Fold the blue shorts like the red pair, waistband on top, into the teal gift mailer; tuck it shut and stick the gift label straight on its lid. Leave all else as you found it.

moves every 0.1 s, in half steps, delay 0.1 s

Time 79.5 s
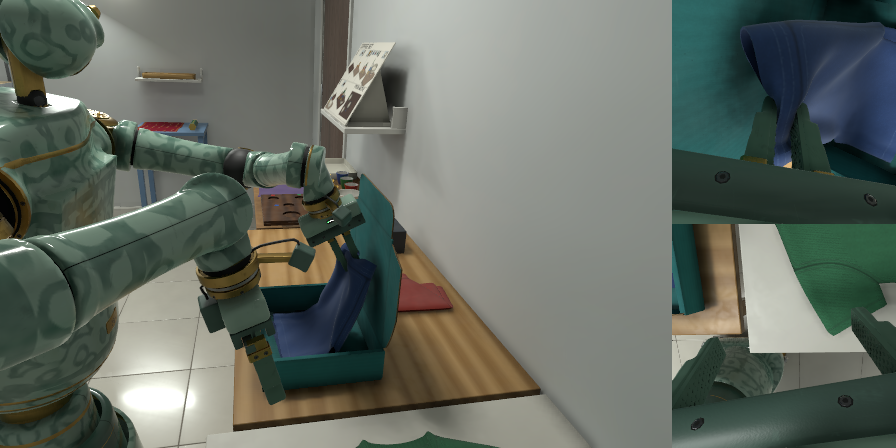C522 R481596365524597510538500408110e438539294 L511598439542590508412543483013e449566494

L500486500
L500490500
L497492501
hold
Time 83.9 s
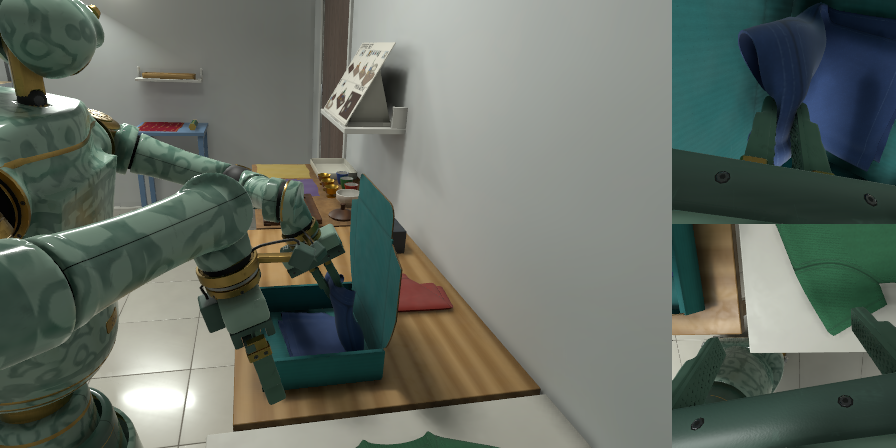C522 R481596365524597510538500408110e438539294 L504612438547588509413547488013e445577497

L479510494
L478510495
L478510495498498499500
L478512495
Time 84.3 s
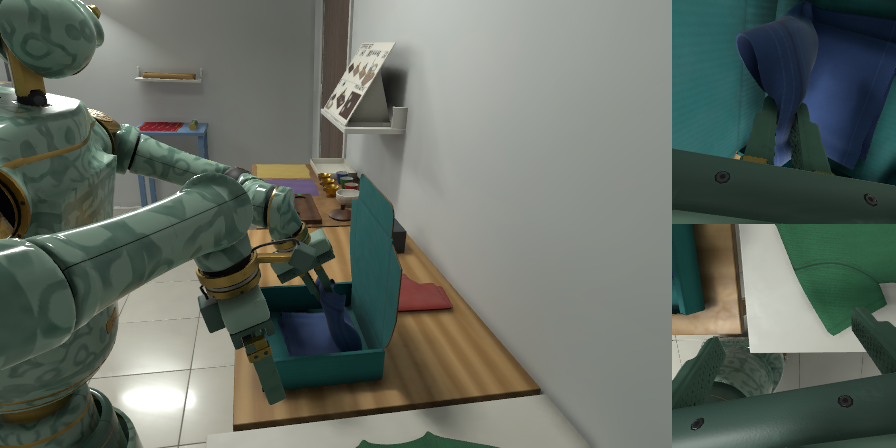C522 R481596365524597510538500408110e438539294 L500614436547588509413547488013e444578497

L478514495
L480514496
L481514494
L481514494
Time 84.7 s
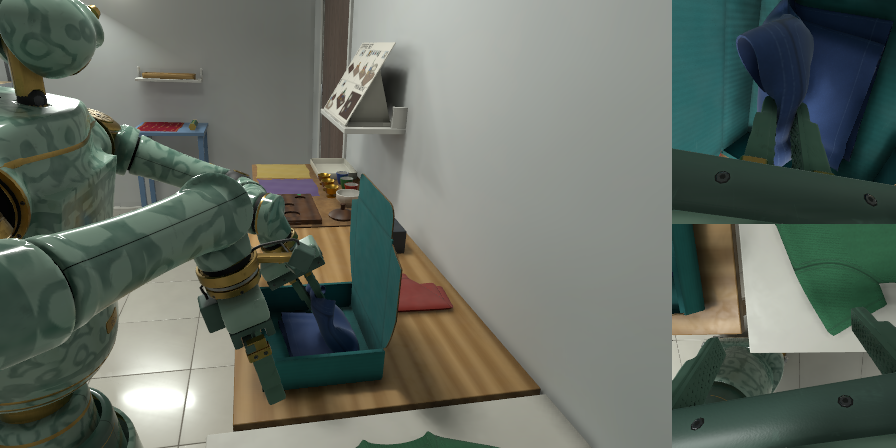C522 R481596365524597510538500408110e438539294 L495618435547588509413548487013e443580498

L481516494499498502500
L482516497
L484516496
L484516496499500502500
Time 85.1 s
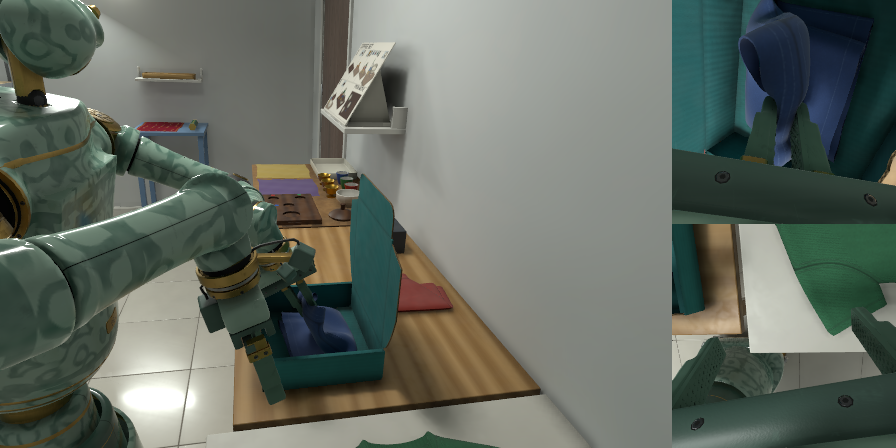C522 R481596365524597510538500408110e438539294 L491621434546588509413547486013e442582498

L484516496498498504500
L486518497
L488518497499500502500
L488516497499500502500
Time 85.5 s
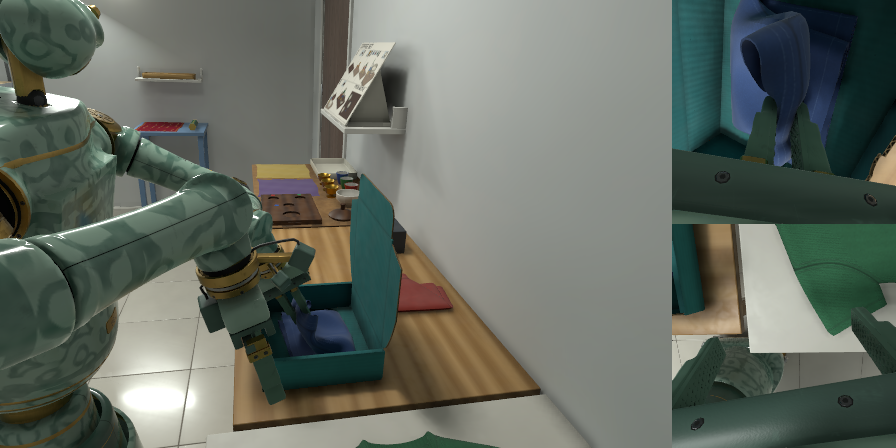C522 R481596365524597510538500408110e438539294 L488625434545589509412545484013e441585498

L488516497498498504500
L490516498
L492516499499500502500
L492516499499500502500
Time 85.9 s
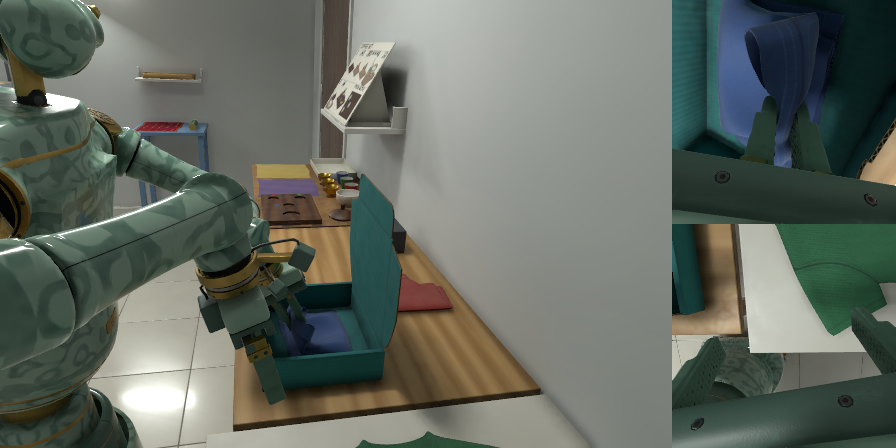C522 R481596365524597510538500408110e438539294 L486629433543590509412544483013e440587498

L493514497498500504500
L494512498
L496512498499500502500
L496512500499498502500
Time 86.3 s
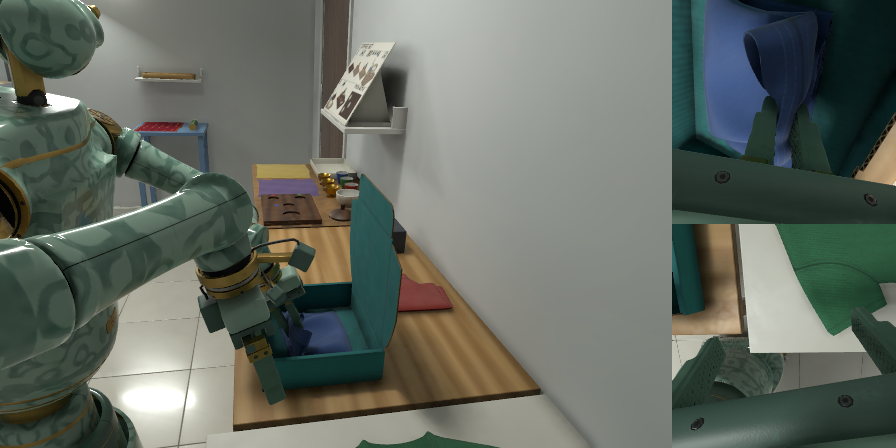C522 R481596365524597510538500408110e438539294 L485632432541591508411542483013e439588498

L496510498
hold
hold
hold
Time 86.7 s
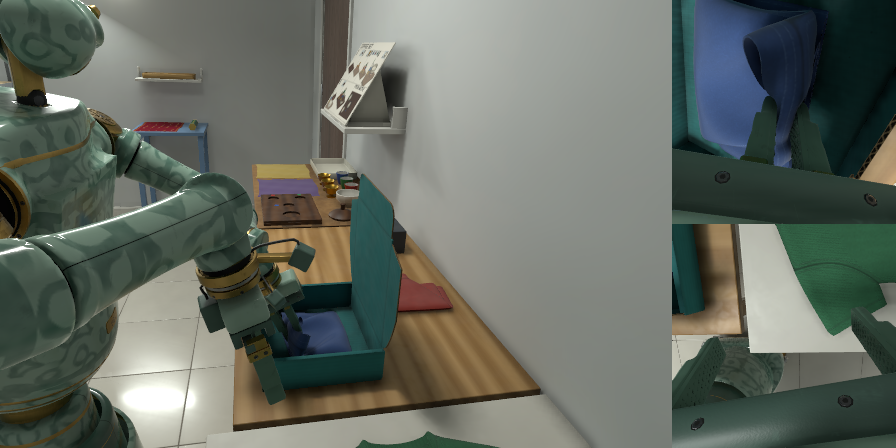C522 R481596365524597510538500408110e438539294 L484634432540591508411541482013e438589497

L499502502
L499506502
L500506500
L500506500499500502507
L498502499
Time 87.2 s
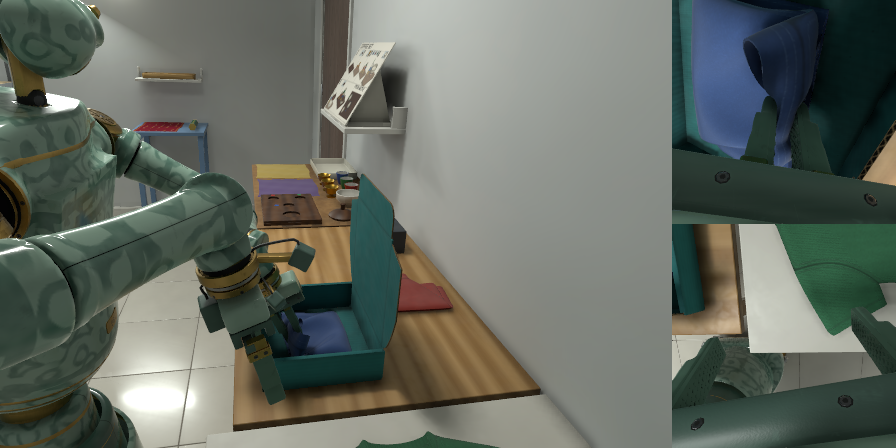C522 R481596365524597510538500408110e438539294 L484635432540591508411541482013e438590497

L496498498498500504510
L494496500499500508508
L494494500497500512509
L494492498497500514500
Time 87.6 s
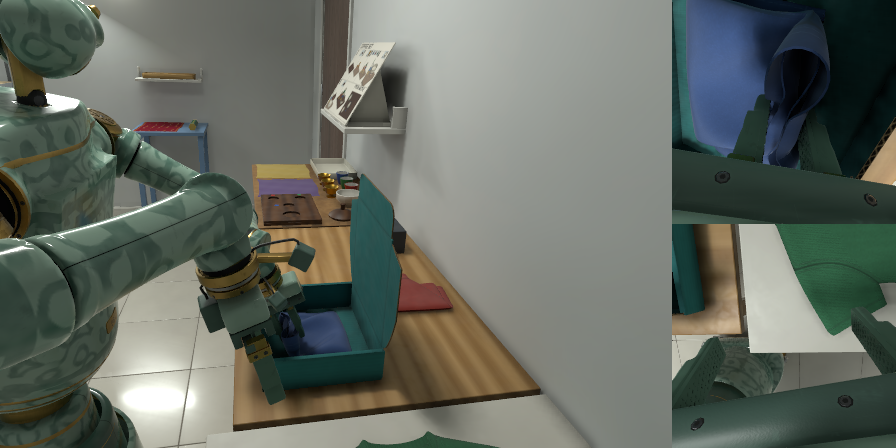C522 R481596365524597510538500408110e438539294 L484636432538592507410539482024e438590497

L494492498497500514523
L494490500498500510500
L494490500499500508500
L494488500499500508500
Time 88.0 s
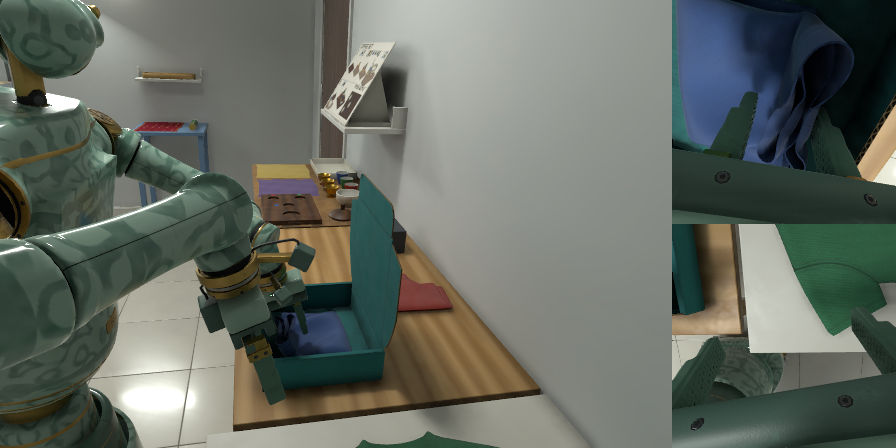C522 R481596365524597510538500408110e438539294 L483634432529596505406529481045e440588497

L496484498499500508500
L496476498498500506500
L496470498498500504503
L496468500500500504500
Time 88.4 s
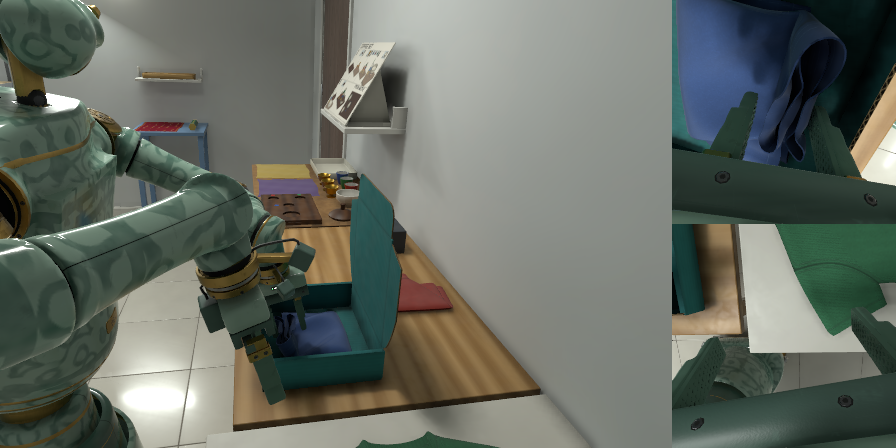C522 R481596365524597510538500408110e438539294 L482630432523597504405523481045e441585497

L497466501500500506500
L496466498
L498466499498500504500
L496470498e507484499
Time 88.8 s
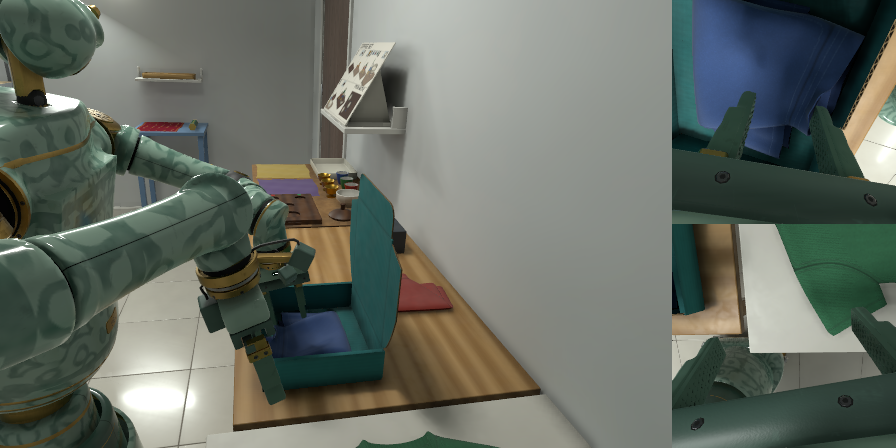C522 R481596365524597510538500408110e438539294 L481623432520598504404520481048e444580497

L498474499499500502500
L498480499499500502500
L500486500
hold
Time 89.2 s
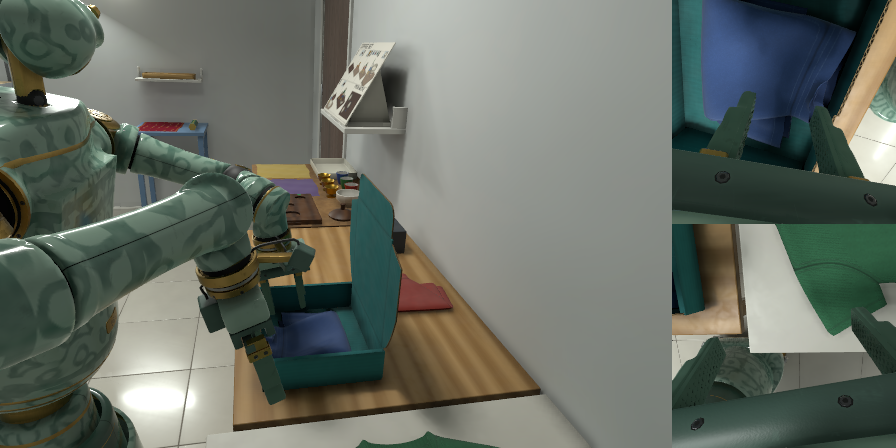C522 R481596365524597510538500408110e438539294 L481618432518598503404518481048e445576498

hold
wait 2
L499504502501500503500
L501510503500500504500
L504520502498500506500
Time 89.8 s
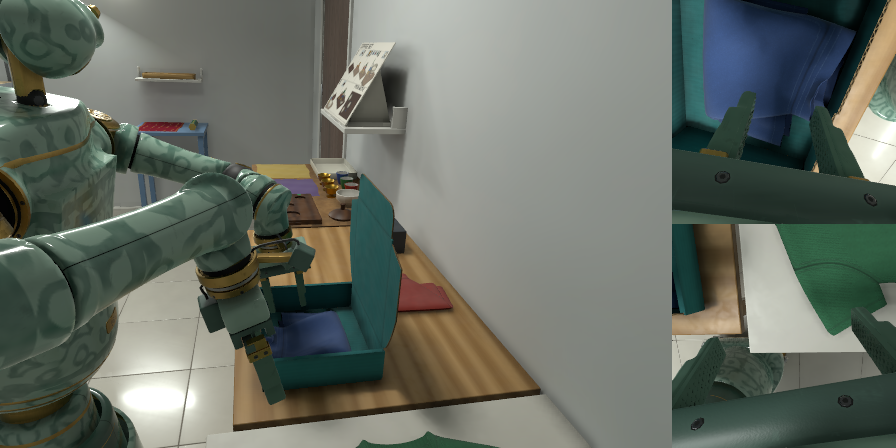C522 R481596365524597510538500408110e438539294 L481617432517598503403518481048e445576497

L506528502498500506500
L505532504499500508500
L507536505498500510500
L507538505498500510500
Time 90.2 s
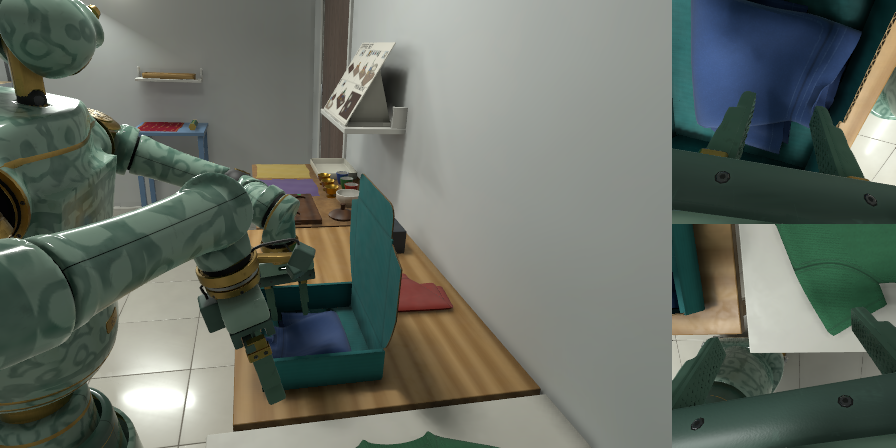C522 R481596365524597510538500408110e438539294 L482623432511599502403512481048e444579496

L505538504499500508500
L503532503498500506500
L501526503498500506500
L501520503
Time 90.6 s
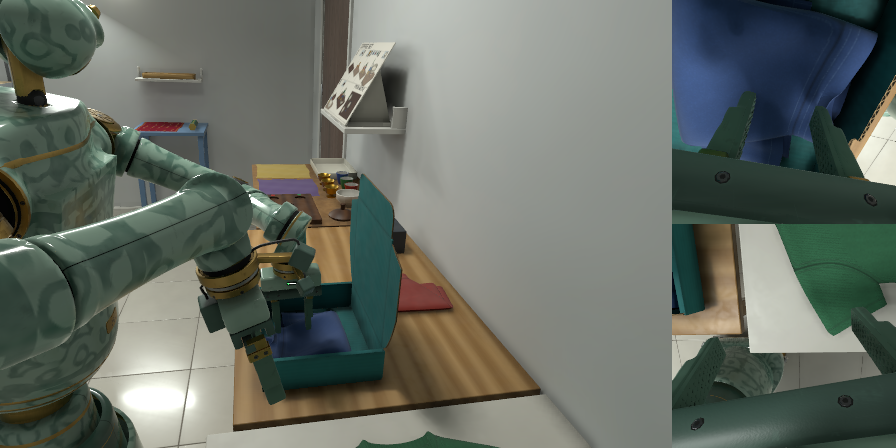C522 R481596365524597510538500408110e438539294 L483631433505600501402505481048e442584495

L500518500499500502500
L498516499
L500516500499500502500
L500514500499500502500
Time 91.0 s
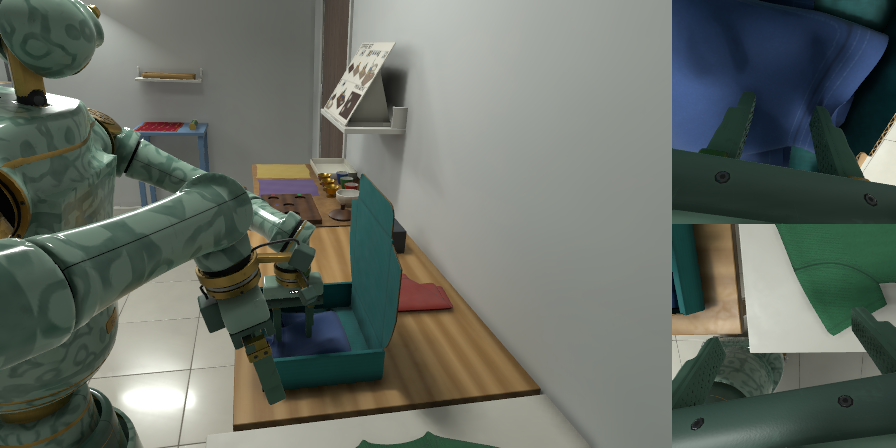C522 R481596365524597510538500408110e438539294 L484636433502600500402502481048e441586494

L500512500499500502500e494512493
L498510499
L498510499
L499506502
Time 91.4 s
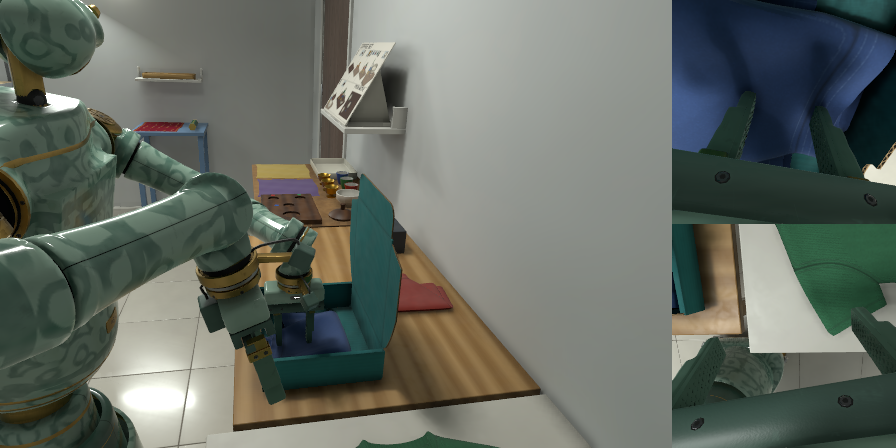C522 R481596365524597510538500408110e438539294 L484639433501600500402501481048e440588493

L499504502499500502500
L500502500
L502502501
L506500502
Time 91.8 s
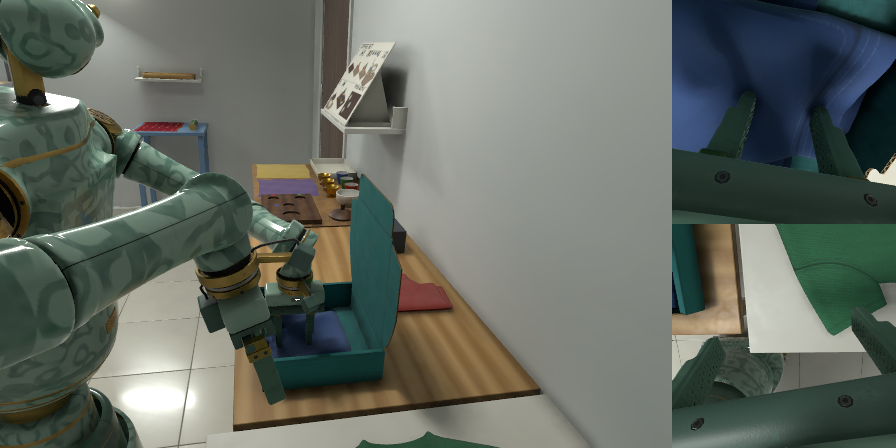C522 R481596365524597510538500408110e438539294 L484640433500600500402500481048e440589492

L507500503500498500503
L510500502500498500503
L510500502
L512500503501500498497
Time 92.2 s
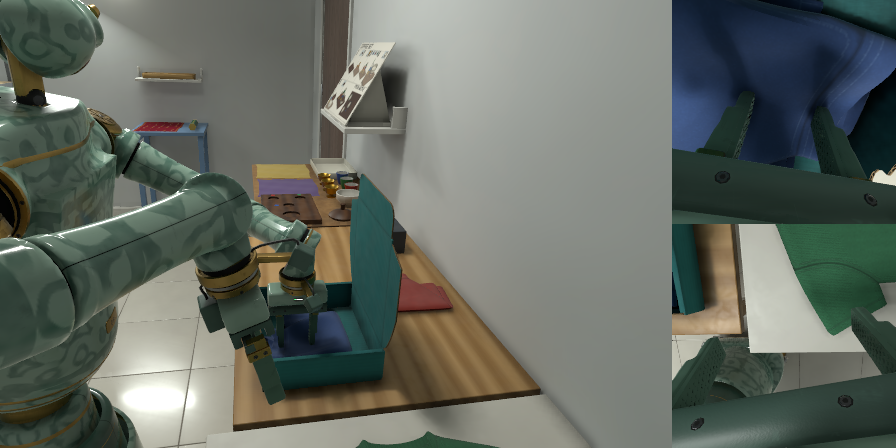C522 R481596365524597510538500408110e438539294 L485640434500600500402500480051e440588492

L512500503
L510500502
L507500503
L506500502
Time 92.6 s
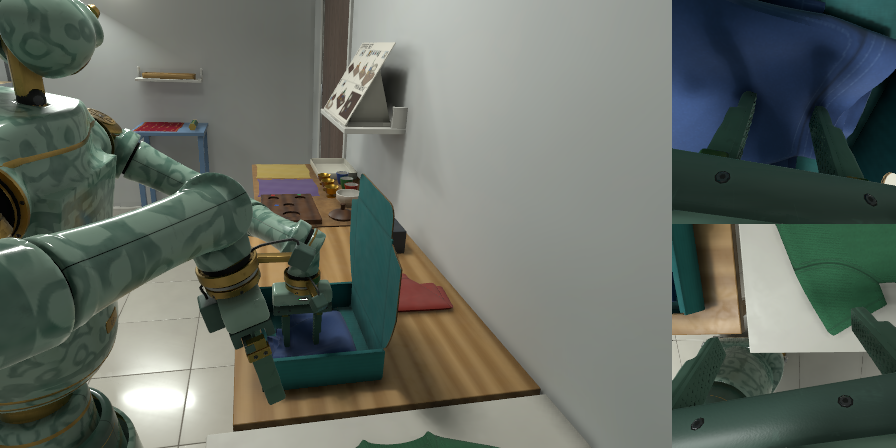C522 R481596365524597510538500408110e438539294 L488640434500600500402500480048e441588491

hold
L502500501500500500503
hold
hold
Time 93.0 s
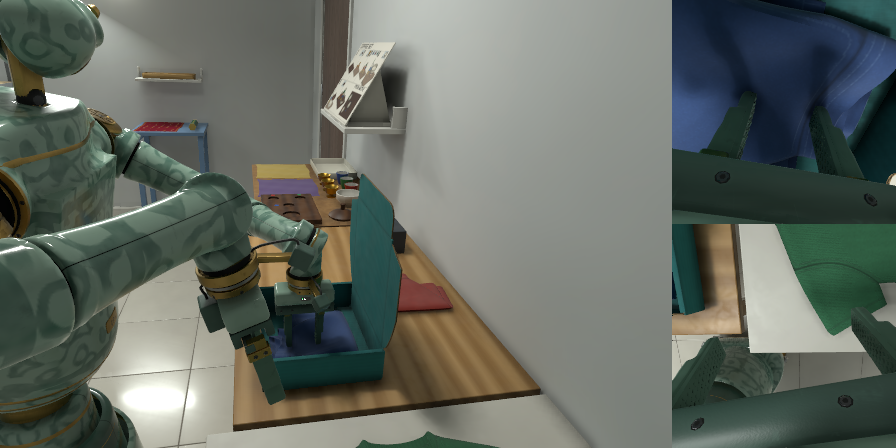C522 R481596365524597510538500408110e438539294 L488640434500600500402500480050e441587491

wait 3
L500494500
L499486502
L499474502
L499464502500500500497
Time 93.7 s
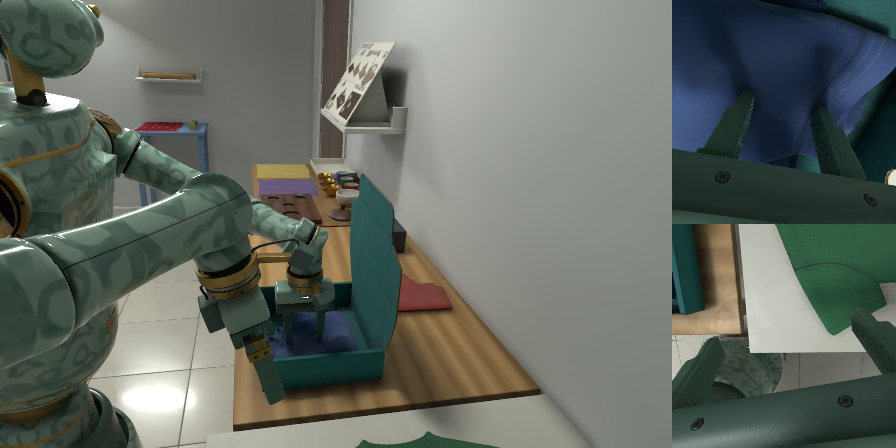C522 R481596365524597510538500408110e438539294 L489638434500600500402500480051e441587491

L497456501
L497450501498500499500
L498450504
L498450506497500501500
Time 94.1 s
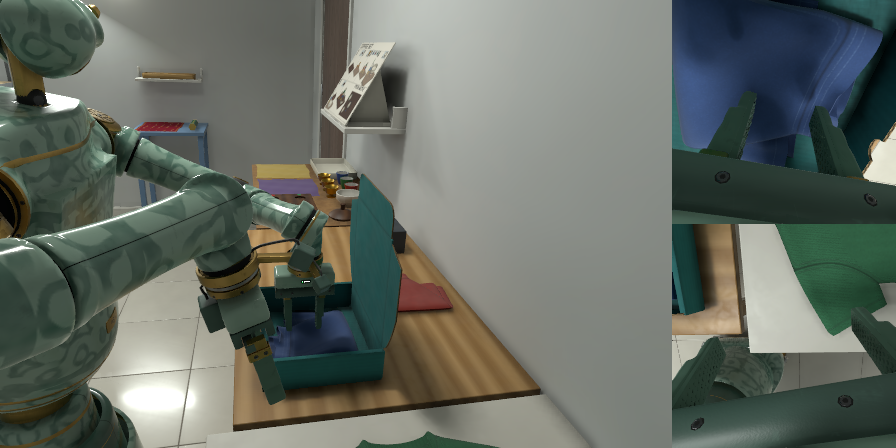C522 R481596365524597510538500408110e438539294 L488630435501600499402501480048e443582493

L500452506496500500500
L500454506496500500500
L501452509494500500500
L503448510492502499500
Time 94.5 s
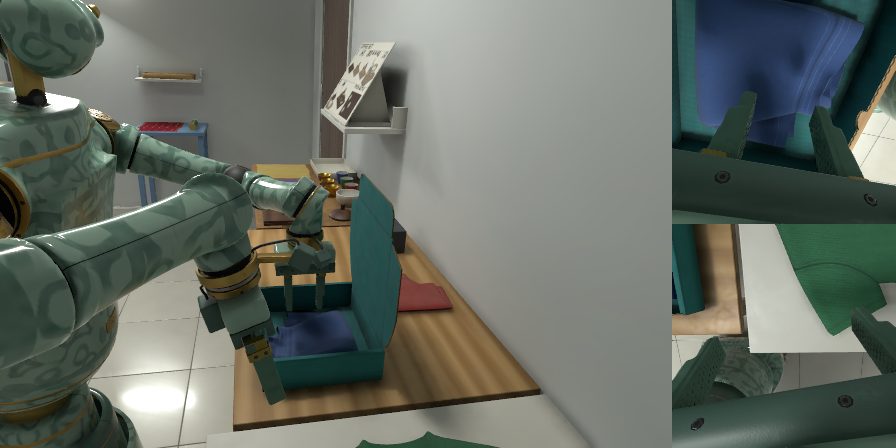C522 R481596365524597510538500408110e438539294 L488619436501600497402500480048e445576497

L503446514490500498500e500482522
L504444517490500498500
L504446517487500499500
L506444518486500497500
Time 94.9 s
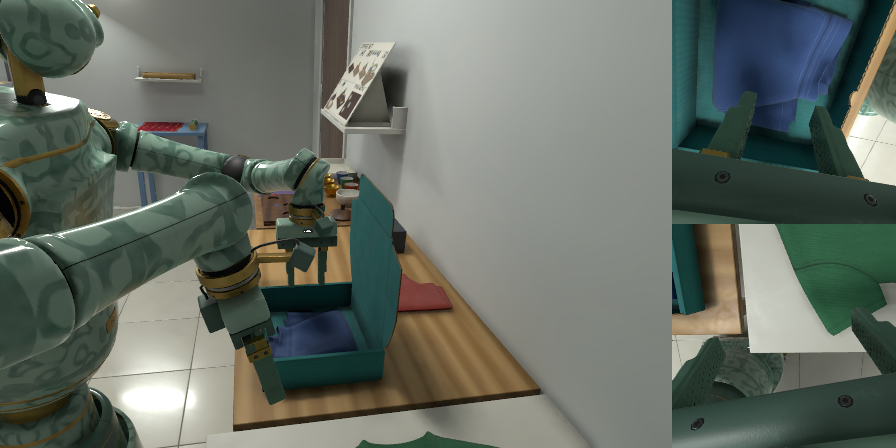C522 R481596365524597510538500408110e438539294 L489609439502600491402500480048e445571502

L507444520486500497500
L505444519486500498497
L507444520486500498497
L507448520488500497500
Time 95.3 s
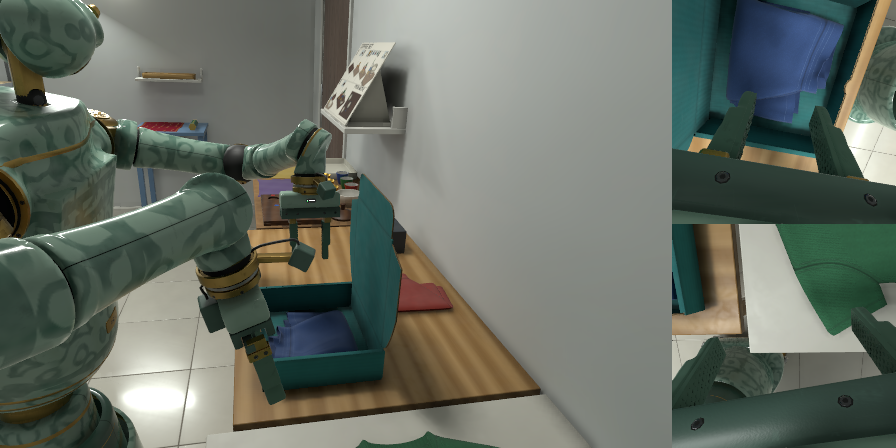C522 R481596365524597510538500408110e438539294 L491595443504598479402500480046e444566508

L507450520488500497500e495486517
L507452520488500497500e496488516
L506452522490500498500e496484516
L506450522490500498500
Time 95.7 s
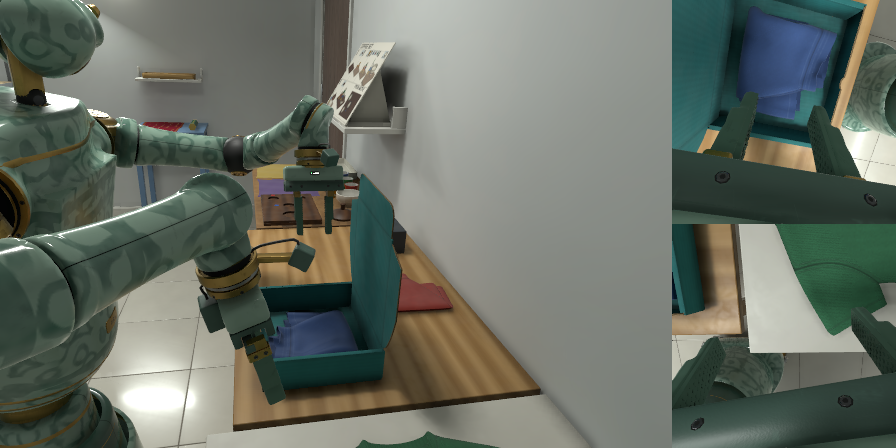C522 R481596365524597510538500408110e438539294 L492584448506595470402500480045e443563513

L506450522490500498500
L506450522490500498497
L508450523490500498500
L509452525490500498500
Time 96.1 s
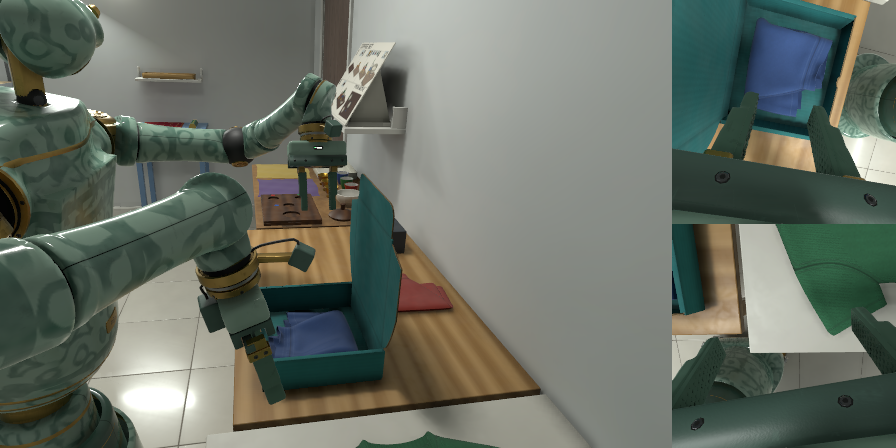C522 R481596365524597510538500408110e438539294 L494573453508593463402500481042e442558516

L509454525490500498500
L510456523490500498500
L511462522492500499500
L511466520493500497500
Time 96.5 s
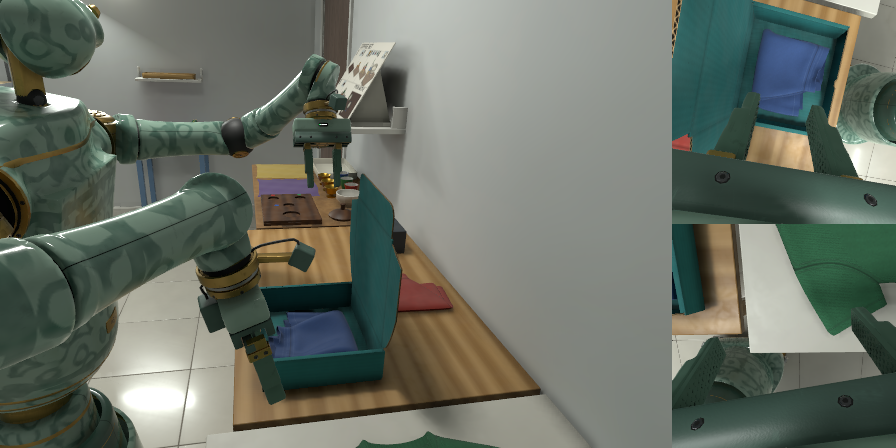C522 R481596365524597510538500408110e438539294 L497563458509589456402500481042e441553518

L514472519493500497500
L513480516494500500497
L516484513494500500500
L521488511494500498500
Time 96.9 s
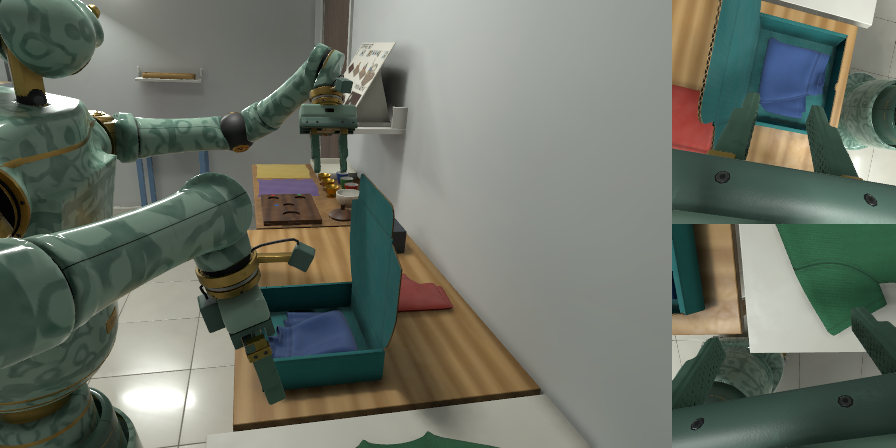C522 R481596365524597510538500408110e438539294 L500558462509587451402500481041e441550519

L523490512494500498500
L525492512496498498500
L529492514496498498500
L530492512494500498500
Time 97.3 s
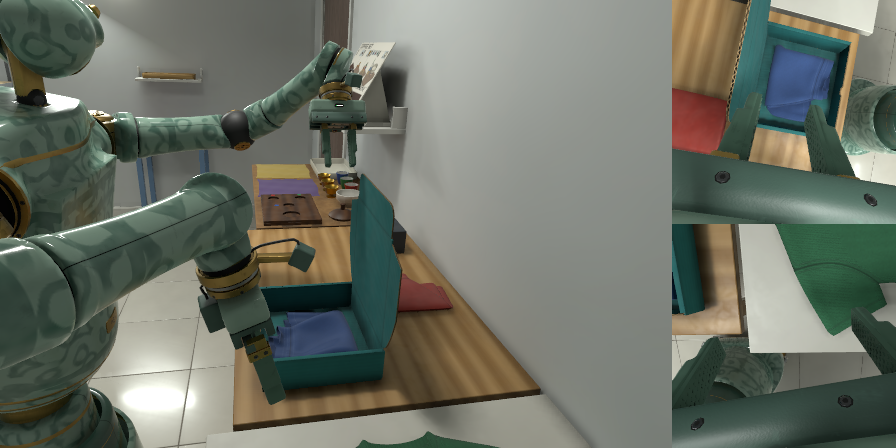C522 R481596365524597510538500408110e438539294 L505555465510585448402500481039e442548517

L528492511494500498497
L526492511
L524494510498500499500
L519496506
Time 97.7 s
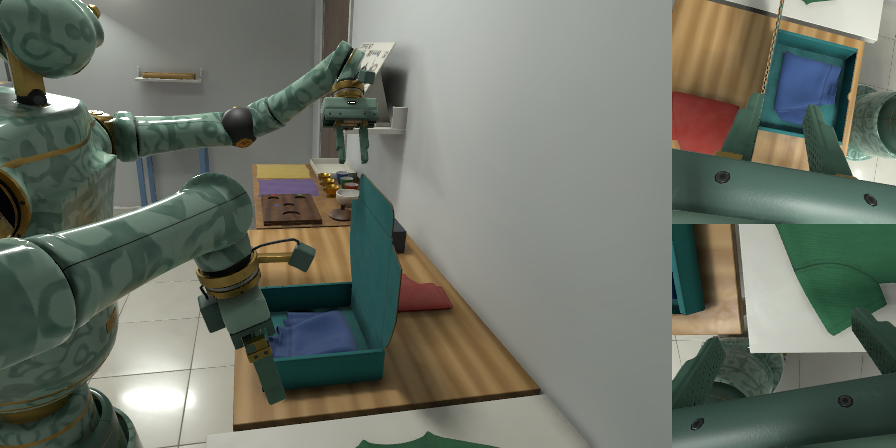C522 R481596365524597510538500408110e438539294 L511554468510583445402500481036e444546512

L514496503499498497500
L509496504499498497500
hold
hold
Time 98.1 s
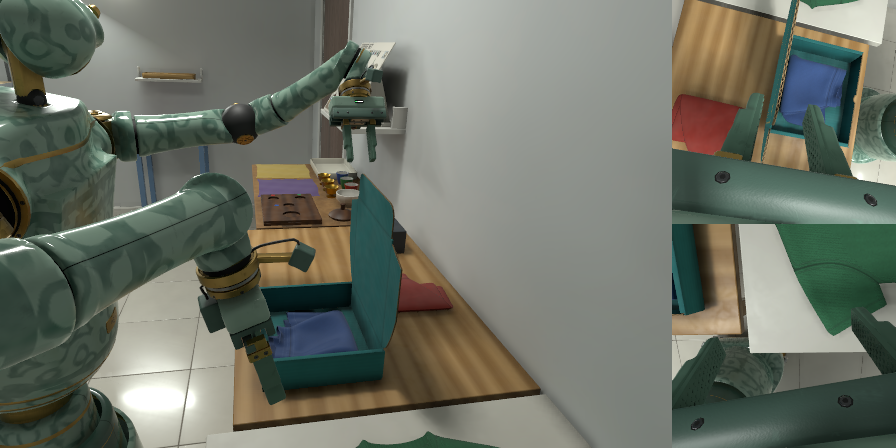C522 R481596365524597510538500408110e438539294 L515553469511582444402500480036e446543509

hold
L499502497500500500497
L500506496500500500496
L501512492
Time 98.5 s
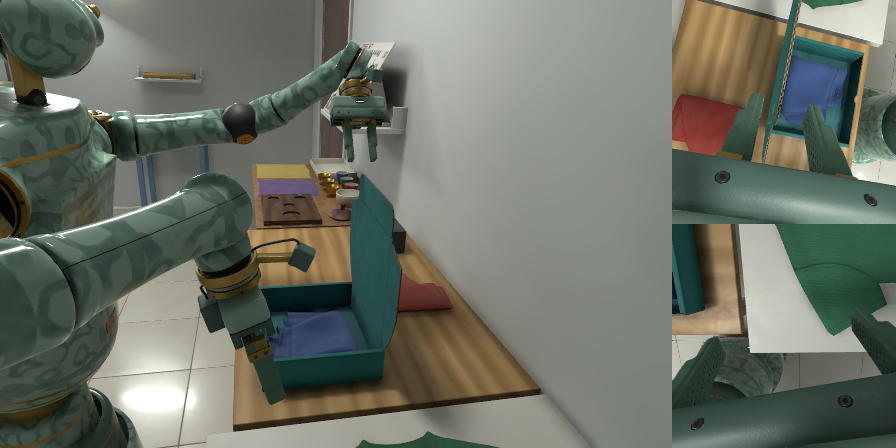C522 R481596365524597510538500408110e438539294 L515554469511582444402500480033e446543509

L500516489
L502518486
L502520484500500500496
L502524484e505524489
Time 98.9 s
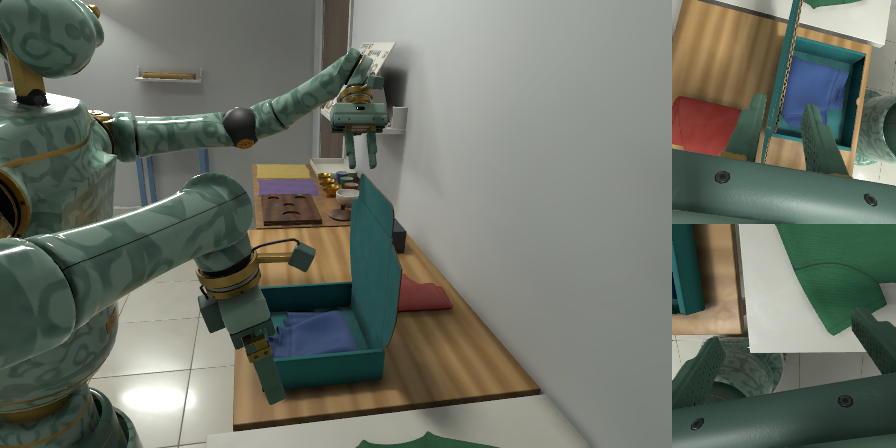C522 R481596365524597510538500408110e438539294 L516557466511582444402500480032e446546509

L502526484
L502526484
L502522484500500500496
L504520484
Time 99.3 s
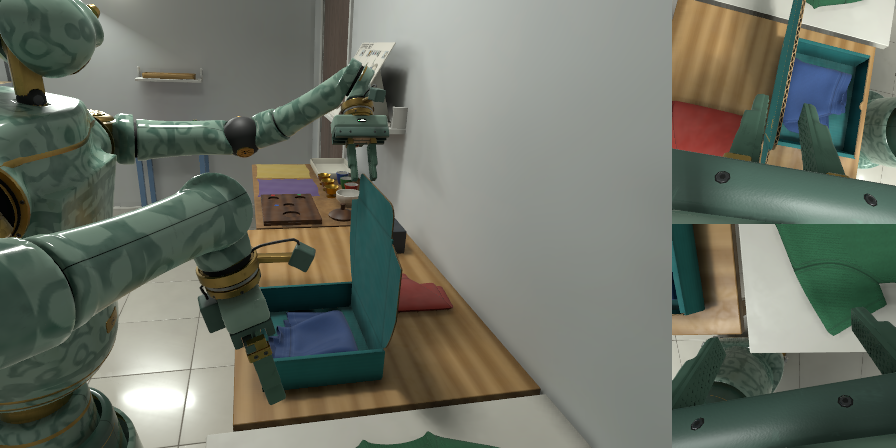C522 R481596365524597510538500408110e438539294 L516563463511582444402500480028e447551507

L503516486
L501512492
L500508496
hold
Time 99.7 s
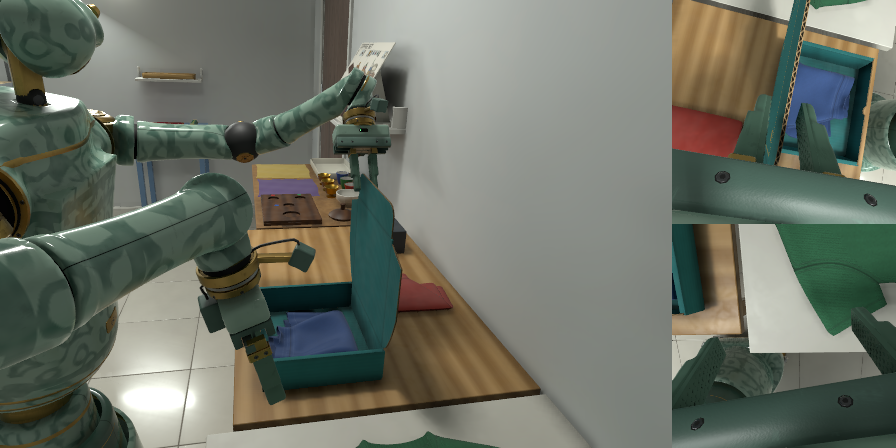C522 R481596365524597510538500408110e438539294 L517566460511582444402500480024e447553506

L498500499
L498498499500500500496
hold
hold
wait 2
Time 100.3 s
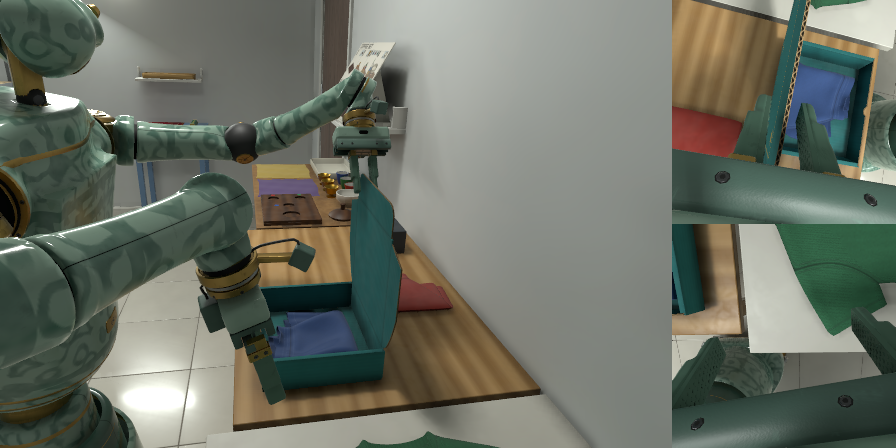C522 R481596365524597510538500408110e438539294 L517567459511582444402500480024e447554505

L499498502500500500496
hold
L498500499500500500496
L498500499
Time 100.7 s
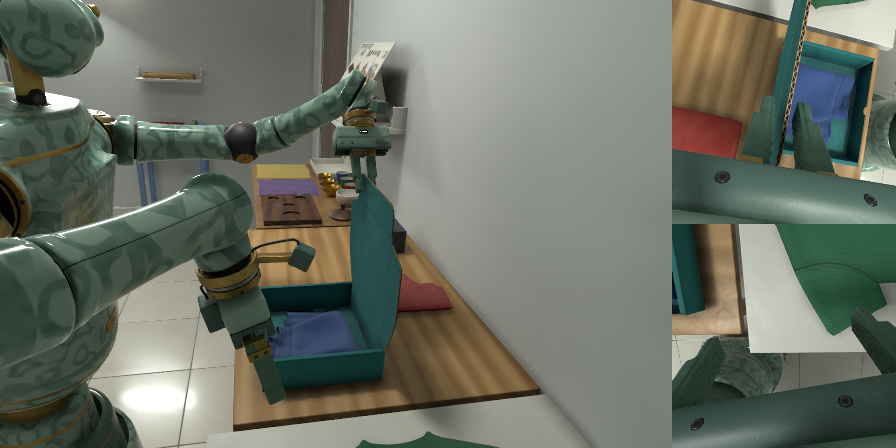C522 R481596365524597510538500408110e438539294 L517567460511582444402500480013e447554505

L498500499501500498497
hold
L499498502500500500497
hold
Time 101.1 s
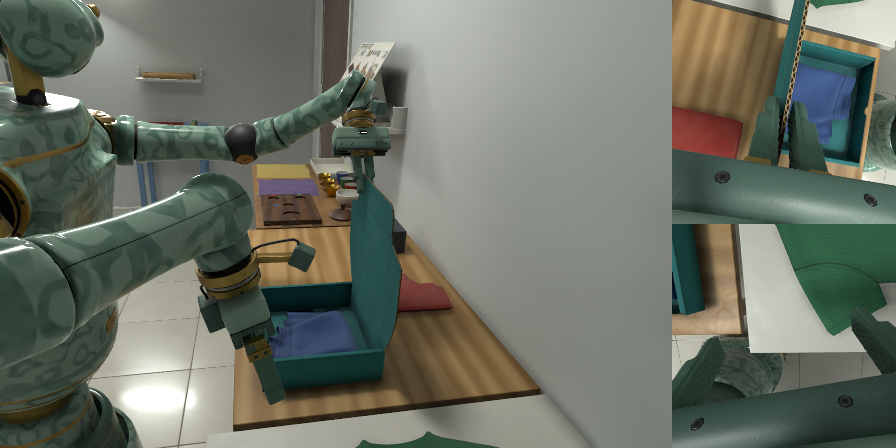C522 R481596365524597510538500408110e438539294 L517567460511582444402500480004e447554506

L498498499500500500497
hold
hold
hold
L498500499500500494500
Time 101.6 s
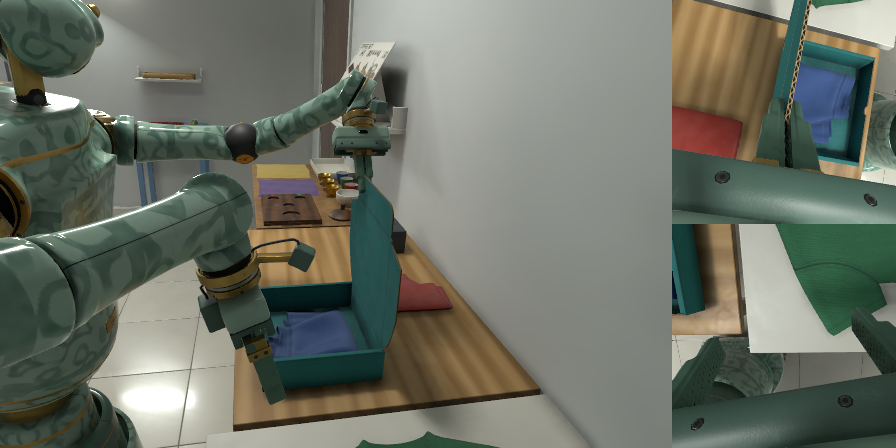C522 R481596365524597510538500408110e438539294 L517567460511582444402500481002e447554506

L496500498503500488506
L494500498502500484500
L494500498505500478500
L494502498506500474500
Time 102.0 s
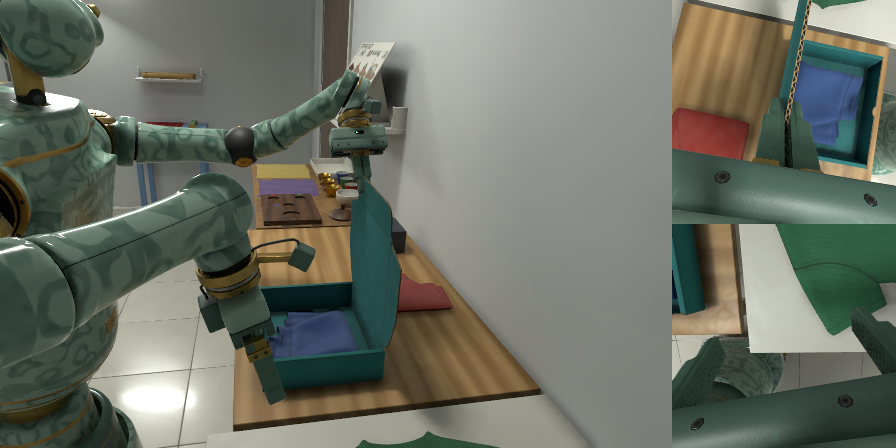C522 R481596365524597510538500408110e438539294 L517567459517582445402508481002e446557508

L492502499506500470500
L492504499507500466500
L492504499507500466500
L494506498507500466500
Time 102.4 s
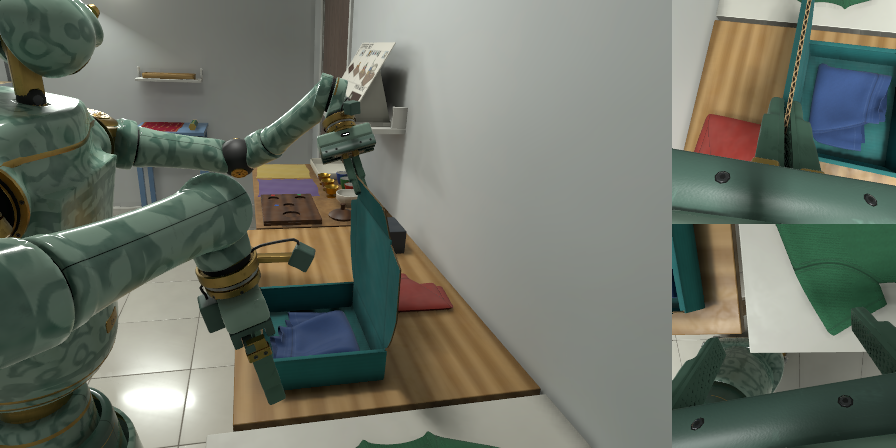C522 R481596365524597510538500408110e438539294 L515567459535578448406530481003e442566514

L494506498508500464500
L494506498508500464500
L494506498508500464500
L496506498508500464500
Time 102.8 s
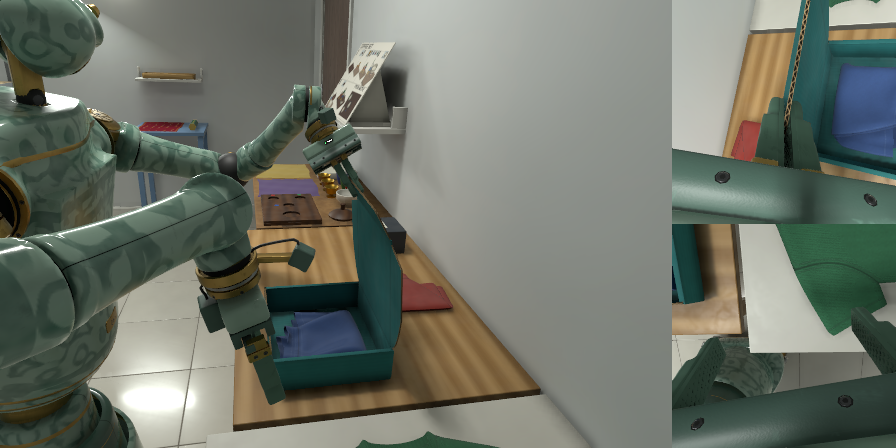C522 R481596365524597510538500408110e438539294 L513568459554569452417553483003e437576517

L497508497507502466500
L495508496507502466500e472554495
L494508498508500464500e469556492
L497508497508500464500
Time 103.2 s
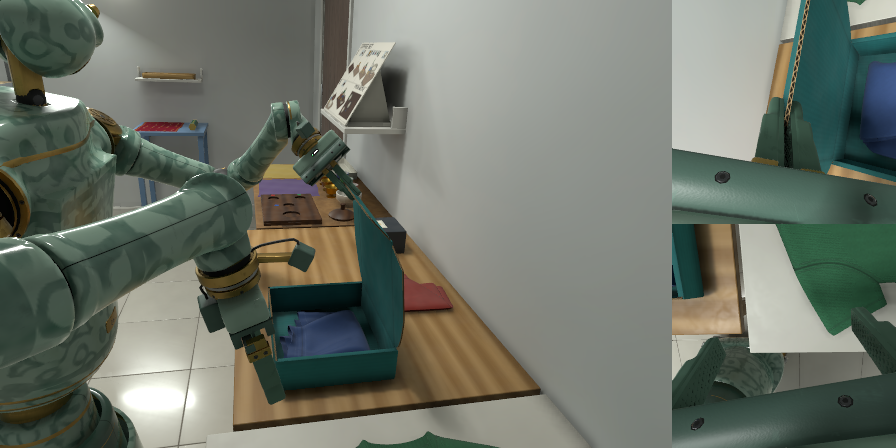C522 R481596365524597510538500408110e438539294 L512569459570556455433573487003e431586517

L497508497507500466500
L496506498508500469500
L496506498508500471500
L499506497505500476500
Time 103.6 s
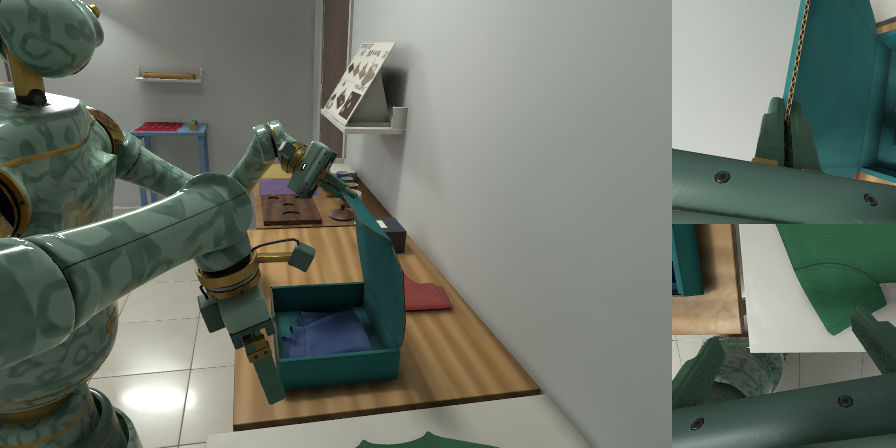C522 R481596365524597510538500408110e438539294 L511570458581541457451587490003e423596516

L498504499504500480500
L500502500503500488500
hold
L500500500
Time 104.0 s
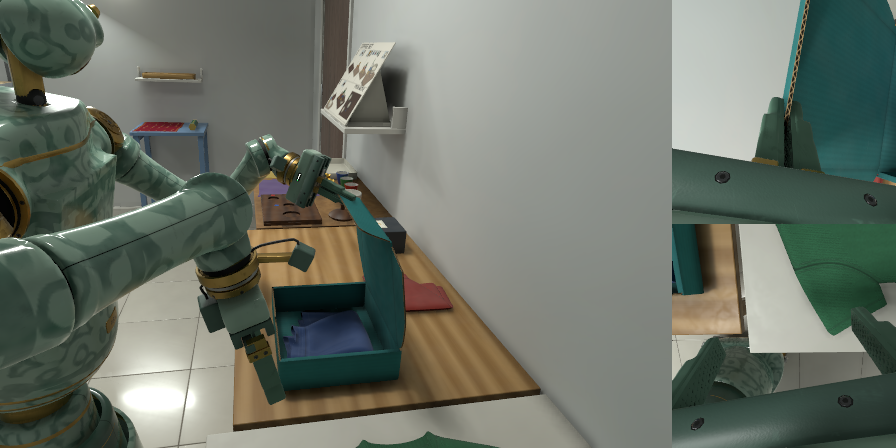C522 R481596365524597510538500408110e438539294 L511571458586528458466594493003e419601516

hold
hold
hold
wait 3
L498500499502500494500
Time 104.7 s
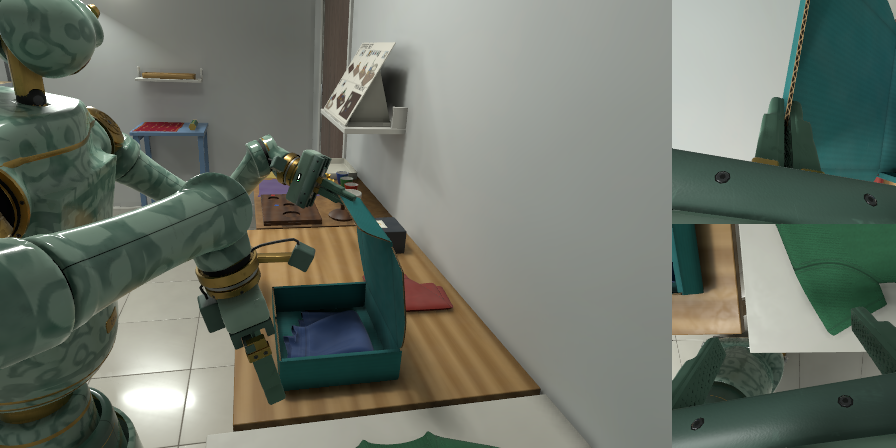C522 R481596365524597510538500408110e438539294 L511571458586528458466594493003e419601516

L496502498503500488500
L494504498505500483500
L494506498505500476500
L493506497507500473500
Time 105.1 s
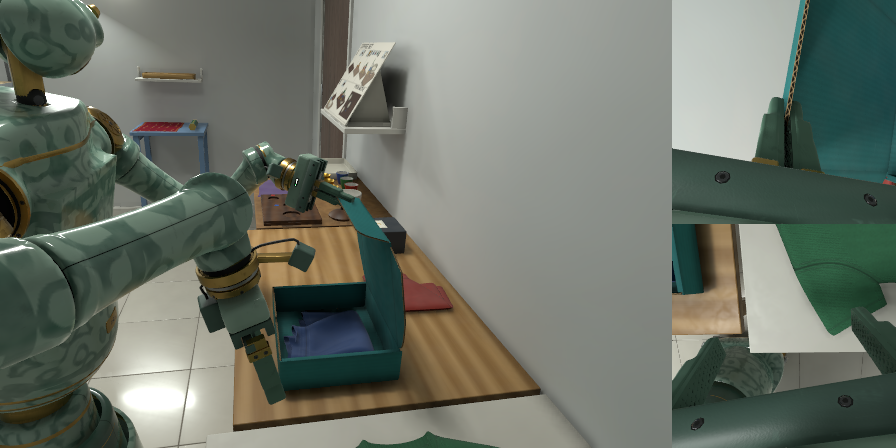C522 R481596365524597510538500408110e438539294 L510572458589521459475597495003e416604516

L493508497508500471500
L493508497507500473500
L493508497505500472500
L494506498506500474500
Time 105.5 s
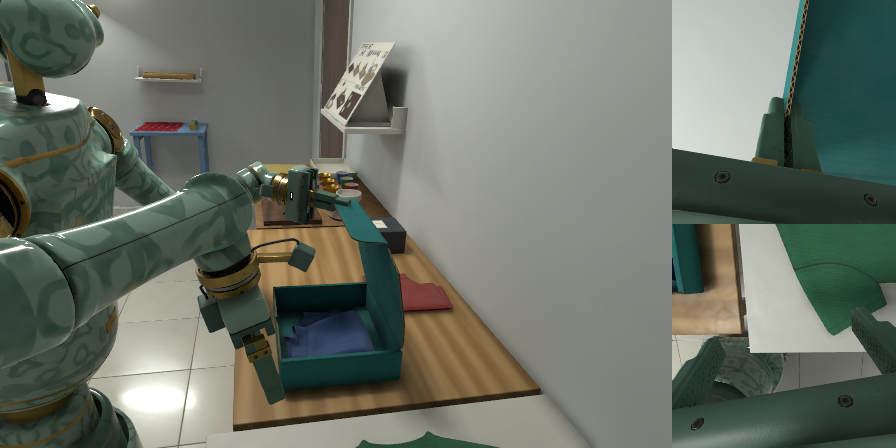C522 R481596365524597510538500408110e438539294 L509574458591504459495600499003e408609515

L494506498506500474500
L496506498506500474500
L494506498506500474500
L496506500505500476500
